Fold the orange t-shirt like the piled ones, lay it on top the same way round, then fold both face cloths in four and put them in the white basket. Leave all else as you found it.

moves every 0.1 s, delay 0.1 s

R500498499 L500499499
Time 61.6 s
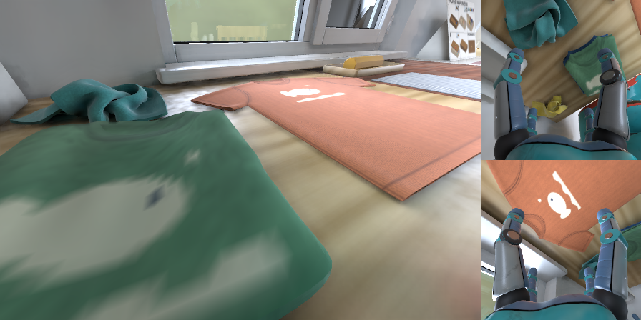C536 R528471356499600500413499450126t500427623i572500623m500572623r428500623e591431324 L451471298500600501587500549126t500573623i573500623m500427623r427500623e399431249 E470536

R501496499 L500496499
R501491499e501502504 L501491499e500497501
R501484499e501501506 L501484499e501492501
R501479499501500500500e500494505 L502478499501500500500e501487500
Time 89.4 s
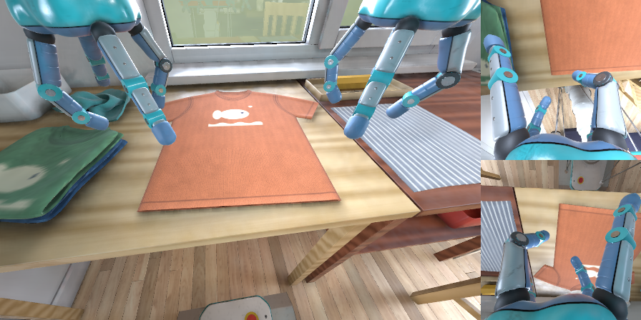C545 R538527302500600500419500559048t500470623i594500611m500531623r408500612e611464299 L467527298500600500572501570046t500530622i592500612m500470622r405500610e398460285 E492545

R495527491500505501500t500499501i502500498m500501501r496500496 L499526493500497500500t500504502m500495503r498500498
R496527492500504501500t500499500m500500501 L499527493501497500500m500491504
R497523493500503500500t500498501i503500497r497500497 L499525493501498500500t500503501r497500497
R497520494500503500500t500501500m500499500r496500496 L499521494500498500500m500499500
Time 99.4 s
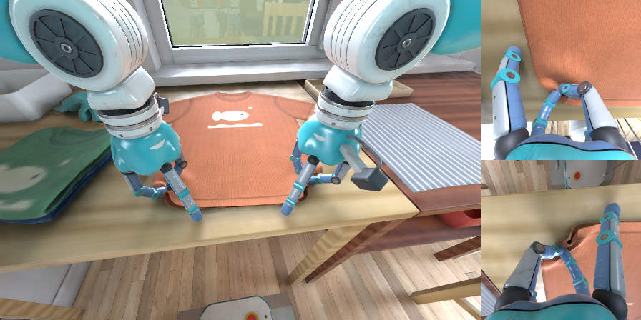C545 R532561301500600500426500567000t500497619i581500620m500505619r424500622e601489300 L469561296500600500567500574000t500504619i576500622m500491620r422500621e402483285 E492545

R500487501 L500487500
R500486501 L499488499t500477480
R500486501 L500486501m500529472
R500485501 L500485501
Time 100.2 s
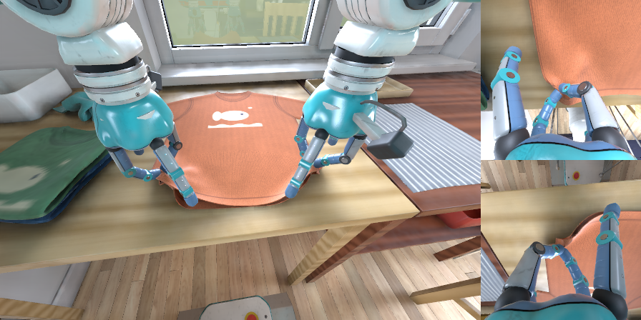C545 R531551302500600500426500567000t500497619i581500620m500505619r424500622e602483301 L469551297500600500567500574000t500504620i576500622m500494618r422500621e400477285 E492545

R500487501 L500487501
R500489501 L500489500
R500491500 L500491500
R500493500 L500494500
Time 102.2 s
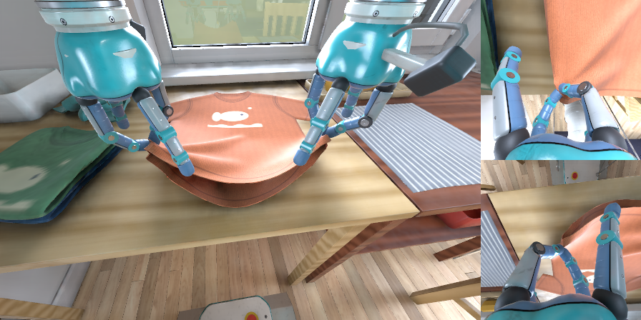C545 R532536303500600500428500570000t500497619i581500620m500505619r424500622e604474302 L469536297500600500562500578000t500504620i576500622m500495618r422500621e399469286 E492545

R503472501500503500500 L502472499500494500500
R503473500500504500500 L502472499500494500500
R502473500500504500500 L501472499500495500500
R502472500500503500500 L501472499500495500500
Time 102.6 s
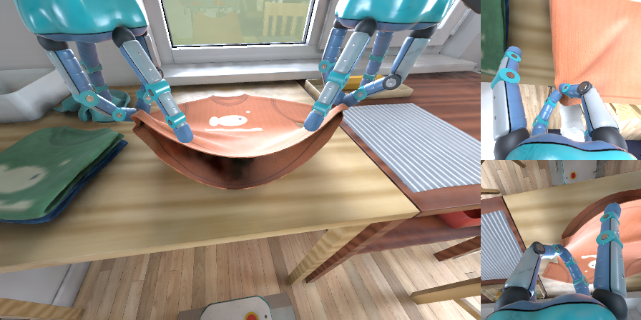C545 R534524304500600500432500574000t500497619i581500620m500505619r424500622e606467301 L470524297500600500555500583000t500504620i576500622m500495618r422500621e399462285 E492545

R502472500500503499500 L501472499500494500500
R502473500500504500500 L502472499500494500500
R502473500500505500500 L501473499500494501500
R502473499500505500500 L501473498500494501500
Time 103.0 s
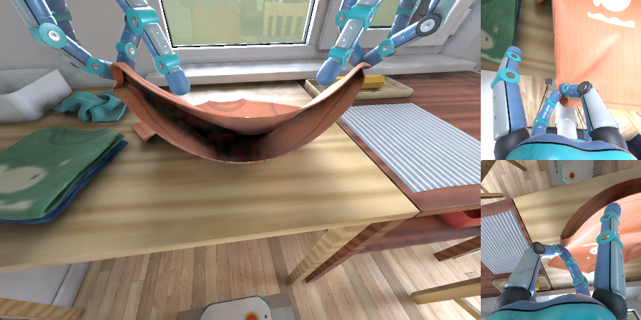C545 R534513304500600500436500577000t500497619i581500620m500505619r424500622e607461301 L470513297500600500548499588000t500504620i576500622m500495618r422500621e399455285 E492545

R501472498500506500500e500481497 L501472497500494500500e502481497
R501472496500507500500 L501472496500493500500
R502472495500507499500 L501472495500493500500
R502472495500506499500 L502471494500493500500
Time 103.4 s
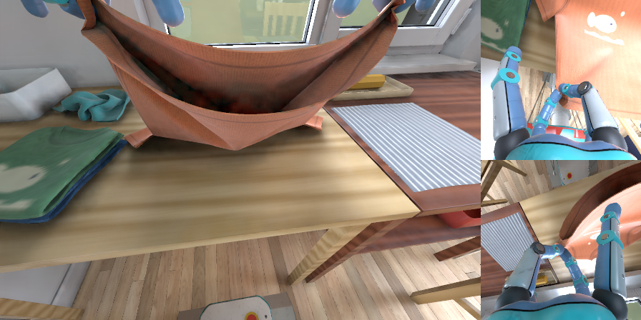C545 R535501303499600500443500582000t500497619i582500620m500505619r424500622e607453300 L471501296500600500540500592000t500504620i576500622m500495618r422500621e399447284 E492545

R501473494500506500500 L502472493500493500500
R502472493500507500500 L502472492500493500500
R502472492500507500500 L502472491500493500500
R502473491500507500500 L502473491500493500500
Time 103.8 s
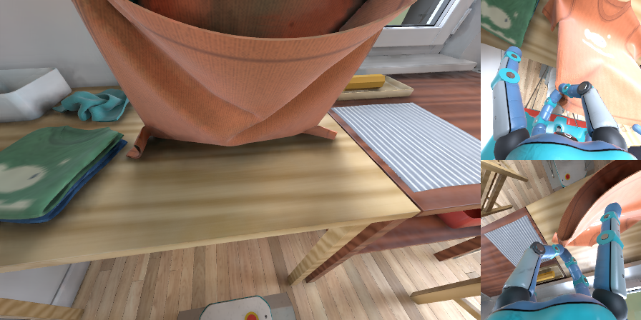C545 R536489301500600500452500588000t500497619i582500620m500505619r424500622e607446298 L471489293500600500530500595000t500504620i576500622m500495618r422500621e400440282 E492545

R502474491500507500500 L501473491500493500500
R501474491500507500500 L502473490500493500500
R501474490501506500500m500470470 L502474490500493501500
R502476490501506500500t500495504i514500489m500504504r480500487 L502476490500493500500
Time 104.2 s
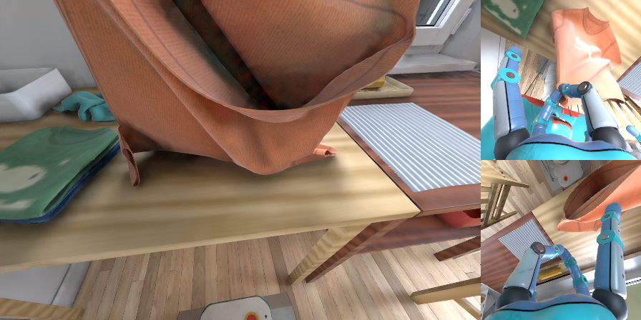C545 R536478297500600500461500592000t500498619i582500620m500504619r424500622e607440296 L472478290500600501520499598000t500504620i576500622m500495618r422500621e401433279 E492545

R501485493500505499500t500497504m500503504 L501484493500495500500
R500494497m500502504
Rt500502502m500498502
Rt500503501i506500495m500496501 L500499500
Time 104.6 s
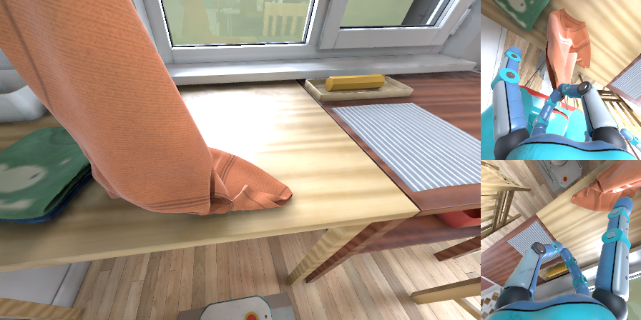C545 R537471295500600500467500594000t500494623i591500613m500507623r406500611e607436295 L472471287500600501513499599000t500504620i576500622m500495618r422500621e402429278 E492545

Rt500507496i505500496m500490494
Rt500520486i501500499m500472479r503500503
Rt500518487i494500505m500474480r505500504
Rt500510494i494500505m500484491r505500504
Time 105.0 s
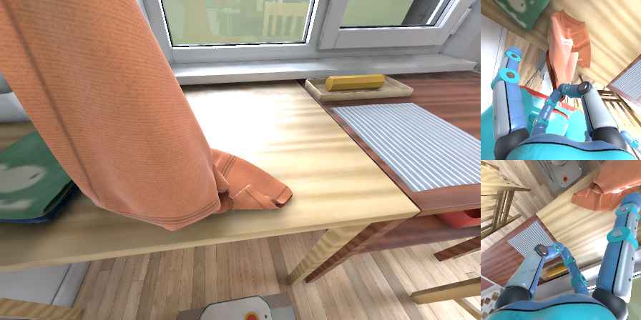C545 R537471295500600500467500594000t500497623i595500610m500505623r405500609e607436295 L472471287500600500513500599000t500504620i576500622m500495618r422500621e402429278 E492545

Rt500503498i495500504m500495497r505500504
Rt500502498i495500503m500496497r505500504
Ri499500501r506500504
Rr502500501
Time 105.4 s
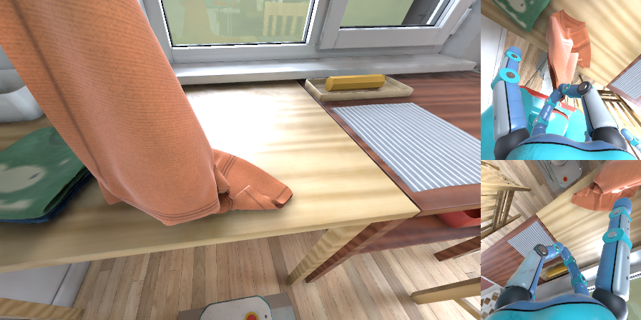C545 R537471295500600500467500594000t500496623i588500616m500506623r411500614e607436295 L472471287500600500513500599000t500504620i576500622m500495618r422500621e401429278 E492545

Rt500503498i500500499r499500499
Ri502500498r500500499
Rr501500500
Rm500496498
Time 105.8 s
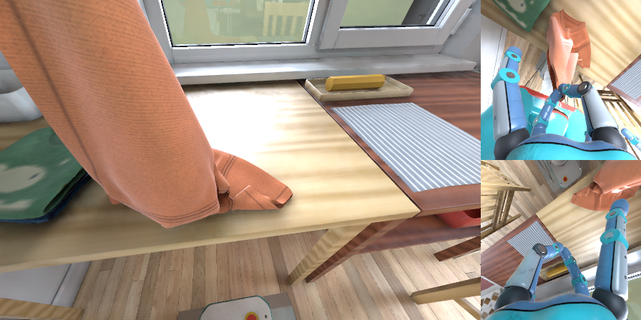C545 R537471295500600500467500594000t500496622i586500617m500506623r413500616e607436295 L472471287500600500513500599000t500504620i576500622m500495618r422500621e401429278 E492545

hold
Rt500502499i504500497r499500500 L501499499
R500501499500499500500t500500499m500498499r497500498 L502502499
R500503499500498500500t500495500i508500493m500504500r493500495 L504506499
R500505500500496500500t500492500i507500495m500507500r492500494 L506510500
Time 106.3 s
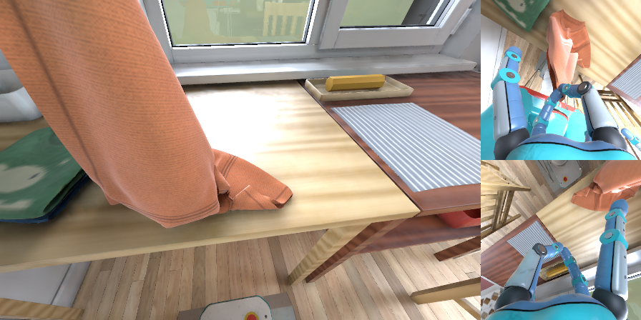C545 R537472295500600500467500594000t500495623i587500616m500506623r413500616e607436295 L473472287500600501513500599000t500504620i576500622m500495618r422500621e402430278 E492545

R500506500500495500500t500492501m500507501 L508513501
R500508500500494500500m500506501r495500496 L510516502
R500509500500492500500t500496500i504500496m500505500 L510518504
R500510501500492500500m500503500 L509519505
